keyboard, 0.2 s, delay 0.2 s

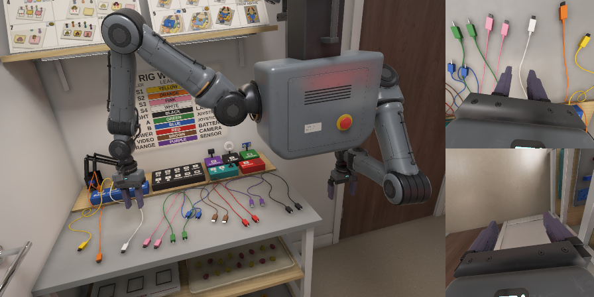R 468 740 1010, 0 100 0, -98 0 -19, 94. L -364 527 761, -1 99 -13, -100 0 8, 34. Base. Camera 1431, -4 41 91, 99 10 0

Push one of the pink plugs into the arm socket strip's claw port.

L> d15 f11 s24 k7 e2 j1
